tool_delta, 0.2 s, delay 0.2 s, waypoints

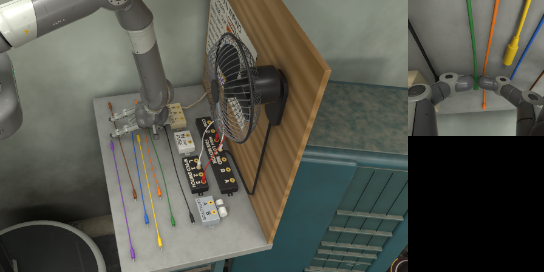R -119 1205 1163, -15 92 36, -98 -8 -20, 4, tips 0 -15 157, 30 124 157, 0 13 160, -30 125 157. Base. Camera 1211, 5 73 68, 100 -7 0

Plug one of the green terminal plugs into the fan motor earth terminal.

R499502498499500500496t500512492i500488509m500476485r500488509 B500500500
